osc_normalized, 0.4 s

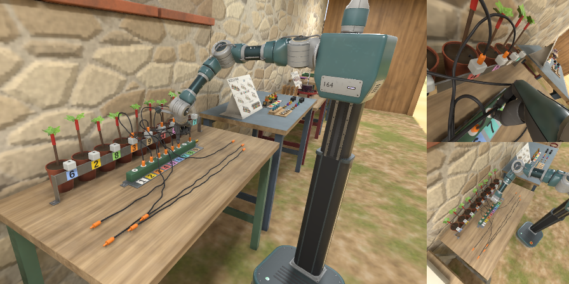R 288 -626 80, 3 -4 -100, -77 -64 0, 0, tips 15 37 126, 16 53 126, 6 44 67, -10 42 60, -21 40 54. Base. Camera 1054 316 558, -68 -63 -37, -69 72 6

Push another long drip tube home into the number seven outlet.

[-0.022, 0.021, 0.101, 0.022, 0.017, 0.041, 0.76, -0.001, -0.117, 0.008, -0.014, 0.127, 0.003, 0.000, 0.000, 0.043, 0.001, -0.008, 0.041, 0.001, -0.012, 0.027, 0.000, 0.000, 0.000]
